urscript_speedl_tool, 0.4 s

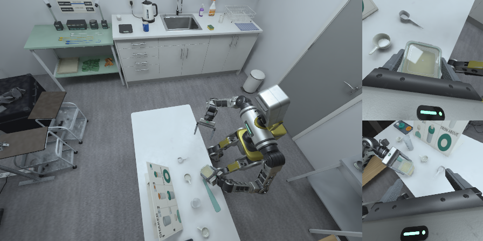R 249 971 516, -25 62 -75, -95 0 31, 110. L 301 1155 309, -47 62 63, 80 0 60, 87. Base. Camera 1231, 8 83 55, 100 -9 0

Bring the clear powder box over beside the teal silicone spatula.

speedl(in_tool([0.000, 0.000, 0.000, 0.00, 0.00, 0.00]), a=5) # right
rq_move(0) # right
speedl(in_tool([0.031, 0.047, 0.115, -0.31, -0.01, 0.25]), a=5) # left
rq_move(70) # left
set_base([0.000, 0.000, 0.000])
